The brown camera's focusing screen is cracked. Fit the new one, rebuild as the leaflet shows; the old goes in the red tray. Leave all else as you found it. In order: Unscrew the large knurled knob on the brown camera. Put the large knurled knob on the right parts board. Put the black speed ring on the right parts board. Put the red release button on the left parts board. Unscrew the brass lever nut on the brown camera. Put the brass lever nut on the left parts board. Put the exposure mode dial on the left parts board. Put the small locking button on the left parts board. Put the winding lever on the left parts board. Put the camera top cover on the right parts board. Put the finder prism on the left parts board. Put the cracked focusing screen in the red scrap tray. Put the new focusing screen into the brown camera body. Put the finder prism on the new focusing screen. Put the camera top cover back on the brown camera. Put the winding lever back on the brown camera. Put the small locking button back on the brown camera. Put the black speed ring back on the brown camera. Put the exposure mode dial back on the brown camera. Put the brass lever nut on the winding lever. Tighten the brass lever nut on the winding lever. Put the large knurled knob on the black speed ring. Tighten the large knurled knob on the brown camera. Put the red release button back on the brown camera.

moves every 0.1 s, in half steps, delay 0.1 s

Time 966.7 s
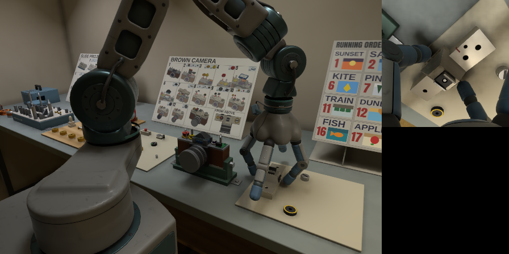C520 R544580379500600500585500447058t500461658i624500638m500539658r376500638e489469372

hold
R500502500
Rt500506500m500494500
hold
Rt500506500m500494500
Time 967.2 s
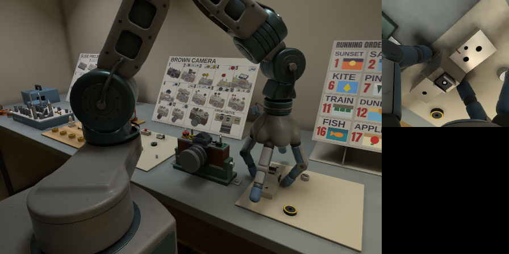C520 R544581379500600500585500447053t500464658i624500638m500536658r376500638e489469372

Rt500506500m500494500
Rt500501500m500494500
Rt500503499m500494498
Rt500508497i497500503m500488495r503500503
Rt500513494i494500506m500482491r507500506
Rt500513495i493500506m500482492r507500506
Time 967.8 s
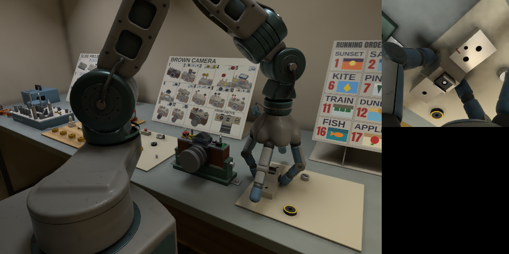C520 R544581379500600500585500447045t500468658i623500639m500531658r376500638e489469372

Rt500514495i492500506m500481492r507500506
Rt500512496i493500506m500480492r507500505
Ri493500505r507500505
Ri493500505r507500505
Rr507500505
